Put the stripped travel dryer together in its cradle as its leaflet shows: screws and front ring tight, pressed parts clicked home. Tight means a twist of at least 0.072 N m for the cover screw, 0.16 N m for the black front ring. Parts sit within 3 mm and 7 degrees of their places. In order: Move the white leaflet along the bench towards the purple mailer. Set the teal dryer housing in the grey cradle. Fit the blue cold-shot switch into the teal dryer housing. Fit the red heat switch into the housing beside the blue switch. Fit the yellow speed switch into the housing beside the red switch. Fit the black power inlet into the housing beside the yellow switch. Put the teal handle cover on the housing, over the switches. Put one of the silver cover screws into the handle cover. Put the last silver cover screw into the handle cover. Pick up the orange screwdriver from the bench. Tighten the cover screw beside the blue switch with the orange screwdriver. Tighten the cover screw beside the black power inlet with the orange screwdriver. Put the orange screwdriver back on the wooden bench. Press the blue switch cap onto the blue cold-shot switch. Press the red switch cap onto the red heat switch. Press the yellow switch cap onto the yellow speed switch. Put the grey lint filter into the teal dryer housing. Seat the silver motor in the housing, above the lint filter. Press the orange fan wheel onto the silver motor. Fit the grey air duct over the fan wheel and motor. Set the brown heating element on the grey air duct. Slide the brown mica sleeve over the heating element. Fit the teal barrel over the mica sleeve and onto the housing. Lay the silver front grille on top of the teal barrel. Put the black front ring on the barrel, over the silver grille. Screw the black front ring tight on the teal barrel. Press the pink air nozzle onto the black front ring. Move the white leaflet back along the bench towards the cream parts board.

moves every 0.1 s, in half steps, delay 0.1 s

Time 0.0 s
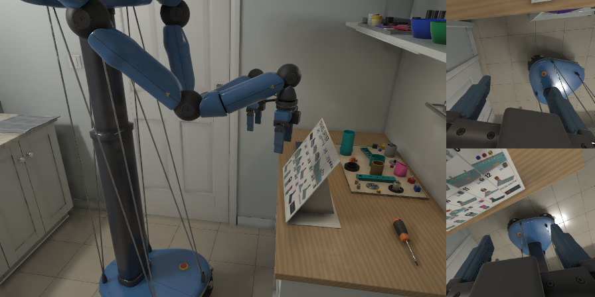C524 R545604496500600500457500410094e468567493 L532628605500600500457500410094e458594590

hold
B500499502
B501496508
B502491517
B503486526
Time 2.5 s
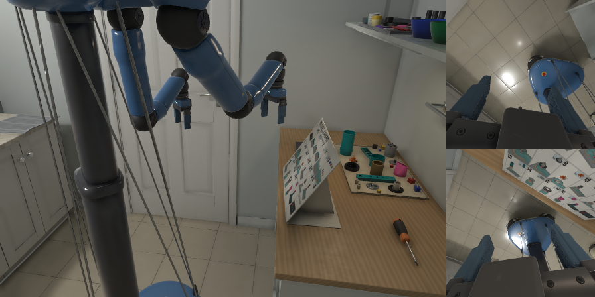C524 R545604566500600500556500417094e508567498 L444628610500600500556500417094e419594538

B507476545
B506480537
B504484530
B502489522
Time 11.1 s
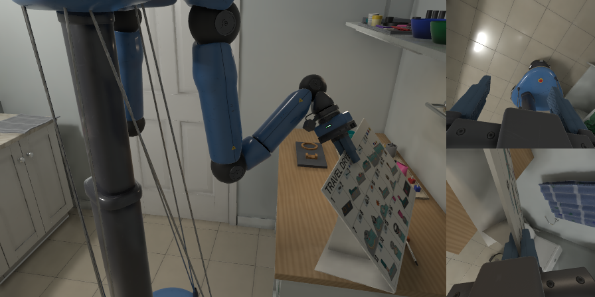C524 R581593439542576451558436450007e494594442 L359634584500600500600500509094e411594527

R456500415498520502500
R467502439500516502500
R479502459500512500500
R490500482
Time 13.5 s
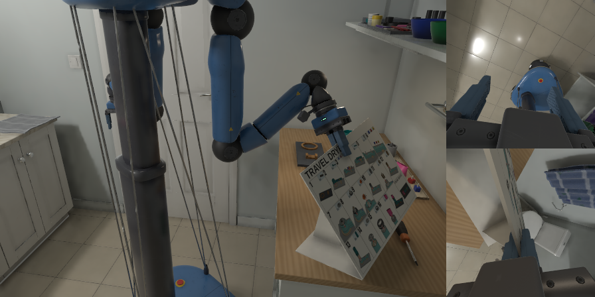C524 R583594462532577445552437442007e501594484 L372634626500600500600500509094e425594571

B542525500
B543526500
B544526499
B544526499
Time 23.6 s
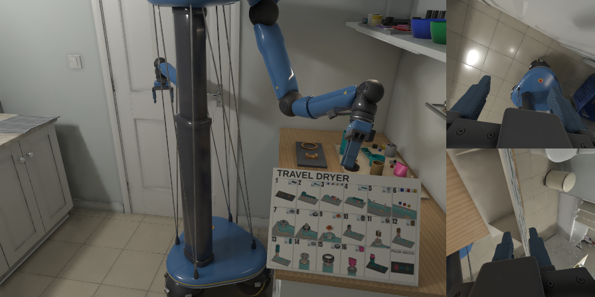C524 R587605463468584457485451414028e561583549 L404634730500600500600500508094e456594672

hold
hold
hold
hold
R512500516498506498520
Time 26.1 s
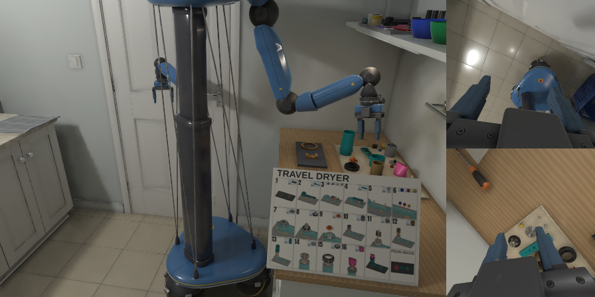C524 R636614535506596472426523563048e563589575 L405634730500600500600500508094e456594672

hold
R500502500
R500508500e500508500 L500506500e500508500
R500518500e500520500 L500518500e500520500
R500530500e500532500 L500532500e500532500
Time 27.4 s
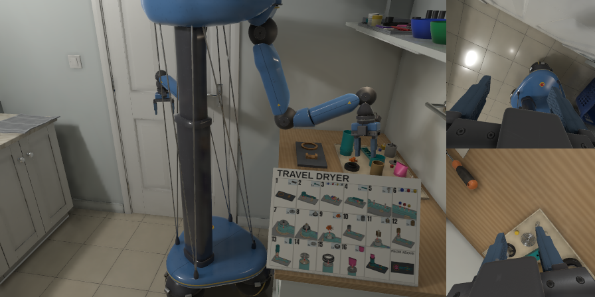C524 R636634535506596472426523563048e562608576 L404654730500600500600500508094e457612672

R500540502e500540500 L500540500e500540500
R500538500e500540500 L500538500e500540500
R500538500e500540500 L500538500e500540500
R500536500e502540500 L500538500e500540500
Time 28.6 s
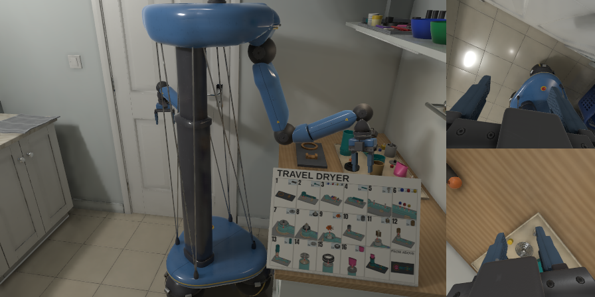C524 R636649535506596472426523563048e563624575 L404669730500600500600500508094e456629672

R526496538500496500500
R544496562500492500500
R558496582502488502500
R566498598502482504500
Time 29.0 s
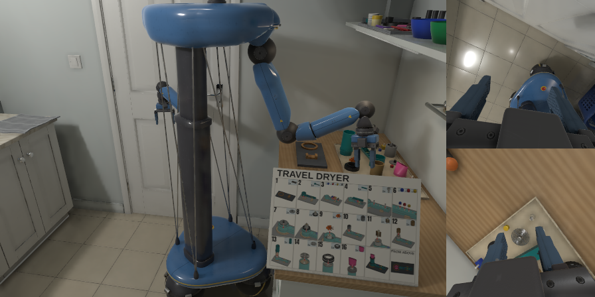C524 R643648545507596473423522559048e566624577 L404669730500600500600500508094e456629672

R570500606502474508500
R568504608504468512500
R566506608506466514500
R566510610504464516500
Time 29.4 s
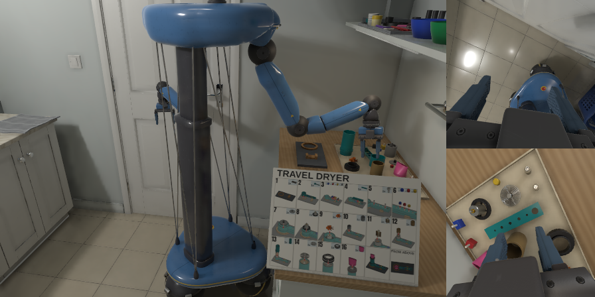C524 R660649572504597476409513540048e582617585 L405669730500600500600500508094e456629672

R566512608502466516500
R564518606502468514500
R560524598502472510500
R552524584500480506500
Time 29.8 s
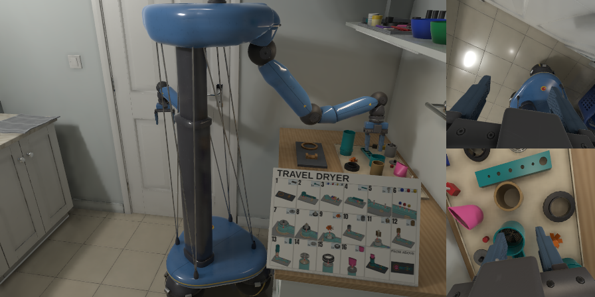C524 R674653595498597477401502517048e597604596 L405669730500600500600500508094e456629672

R542520566500486504500
R528514544502492502500
R518508524502496500500
R508504510
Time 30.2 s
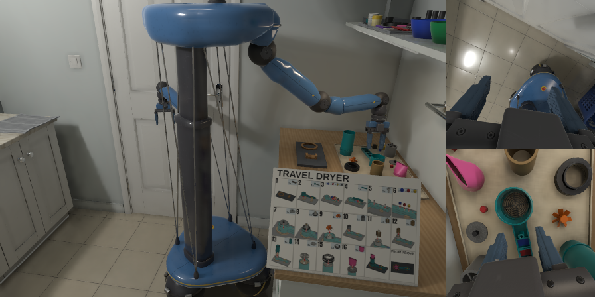C524 R681657606497597476400499510048e605594602 L405669730500600500600500508094e456629672

hold
R500502500
hold
hold
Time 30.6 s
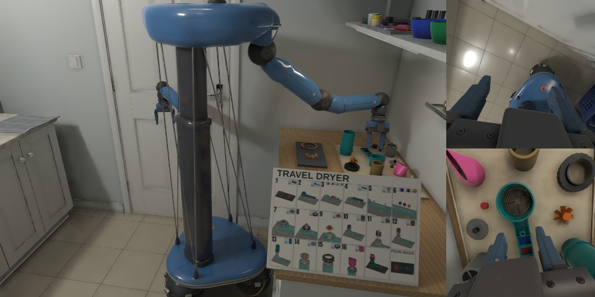C524 R681657606498597477400500510048e605594602 L404669730500600500600500508094e456629672

R500514498500498500500
R498530496
R498540498
R498546500
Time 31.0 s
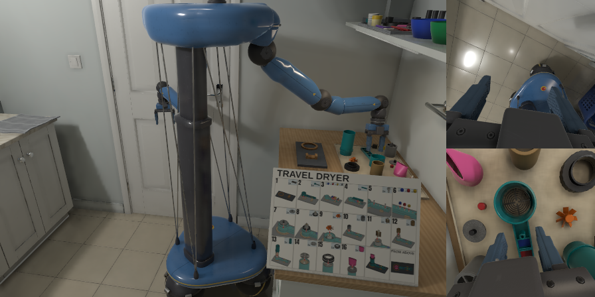C524 R681663606498597477400500509048e605594602 L404669730500600500600500508094e456629672

R500540500
R500530500
R502518500
R500510500
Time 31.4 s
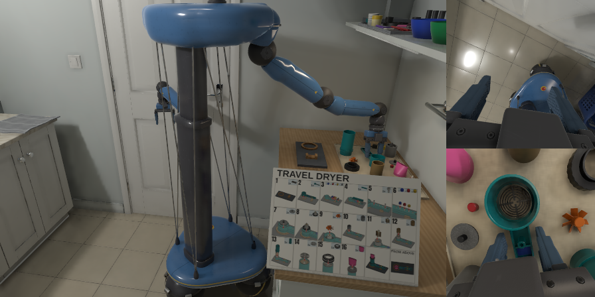C524 R681670606498597477400500509048e607591602 L405669730500600500600500508094e456629672

R500504500
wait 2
R500498500500500500460
R500498500500500500460
R500500500500500500460
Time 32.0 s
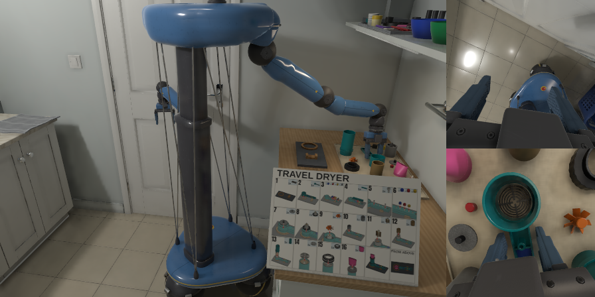C524 R681670606498597477400500509048e608590602 L404669730500600500600500508094e456629672

hold
R500498500500500500466
hold
hold
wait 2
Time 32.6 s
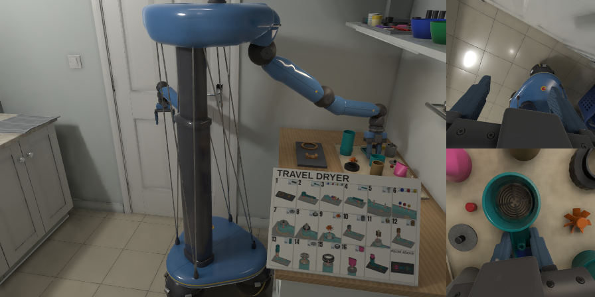C524 R681670606498597477400500509031e608590602 L405669730500600500600500508094e456629672

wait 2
R500478500
R500454500
R496430502500494498500
R490412504500488496500
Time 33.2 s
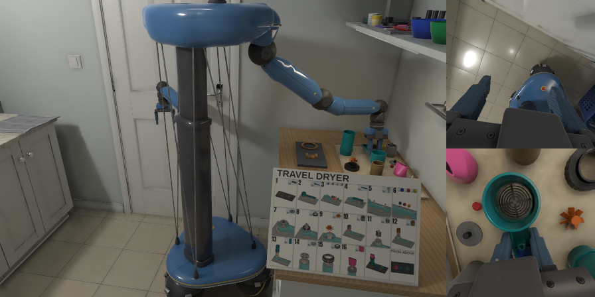C524 R681661606499597477400501507031e604595602 L405669730500600500600500508094e456629672

R484404510500476494500
R476404514500460492500
R470406518500446490500
R466416522498432488500
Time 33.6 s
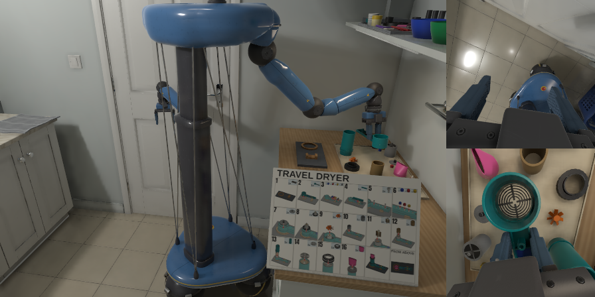C524 R676640609513597480403508478031e594605601 L405669730500600500600500508094e456629672

R460430524496422488500
R456450524492416490500
R454468526490414492500
R452484526490414494500
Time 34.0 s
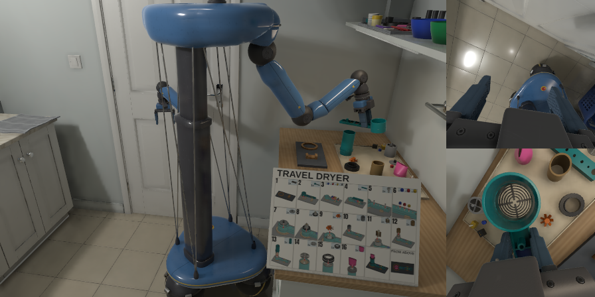C524 R668629614529595488429513431031e586612601 L404669730500600500600500508094e456629672

R448494524490414494500
R442502524488414496500
R438506524488414496500
R436512524488414496500
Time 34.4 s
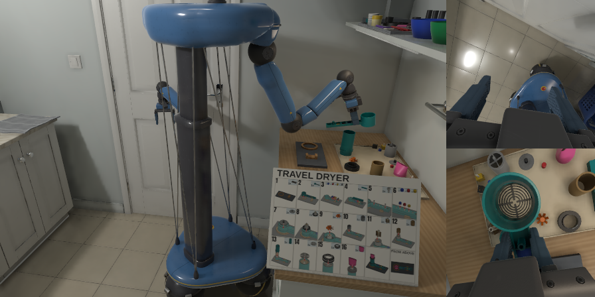C524 R654628620537593504496506400031e571621597 L405669730500600500600500508094e456629672

R432520524486414498500
R428528522484414498500
R424538522486414500500
R416552520486414504500
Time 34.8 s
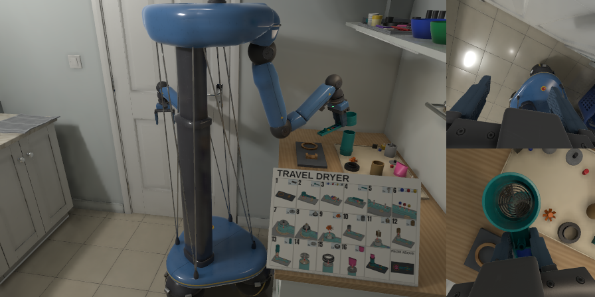C524 R640633625533593516552496414031e561625594 L404669730500600500600500508094e456629672

R412566518484416506500
R408578518486422510500
R412584514486434514500
R426580510488450514500
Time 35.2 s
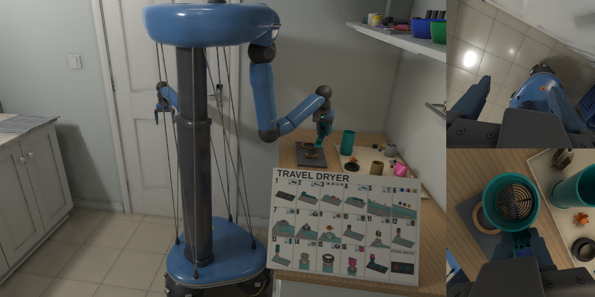C524 R618651629513597520594495466031e544629589 L404669730500600500600500508094e456629672

R444568506492468512500
R466552504496484508500
R484536502498492504500
R494516500
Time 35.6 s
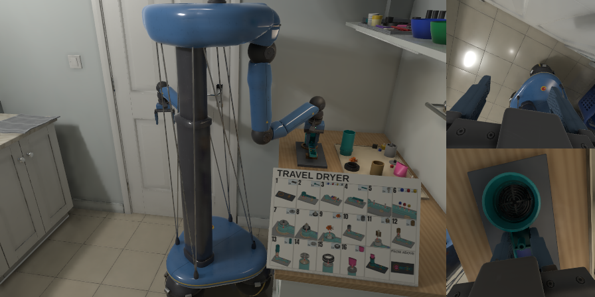C524 R610664630503598517598500483031e539629587 L404669730500600500600500508094e456629672

hold
hold
hold
R502502502
R502506502
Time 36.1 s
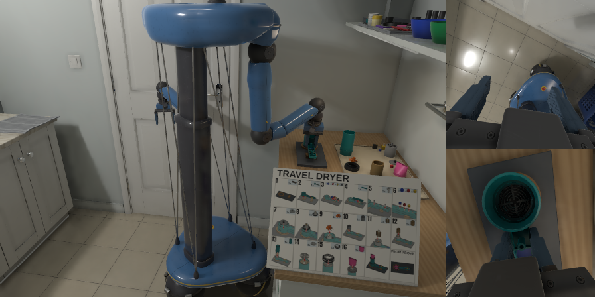C524 R609664630503598517599500483031e539629587 L404669730500600500600500508094e456629672

R500508500
R500506500
hold
R502500498
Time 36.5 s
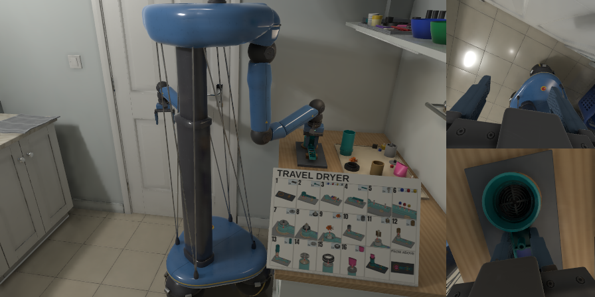C524 R610666631503598517598500483031e539629587 L404669730500600500600500508094e456629672

R500500498
R498500500
R498502502
R500502502
hold
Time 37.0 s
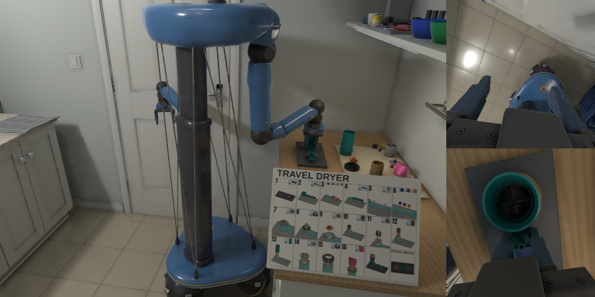C524 R609666631503598517598500483031e538629587 L405669730500600500600500508094e456629672

R500500498
hold
R500500500
R500500500
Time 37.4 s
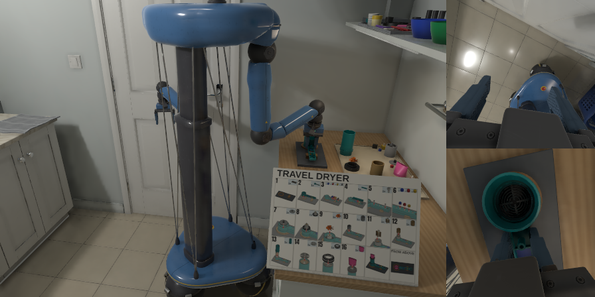C524 R610667631503598517598500483031e538629587 L404669730500600500600500508094e456629672

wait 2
R500504500
R500508500500500500510
R500506500500500500509
hold
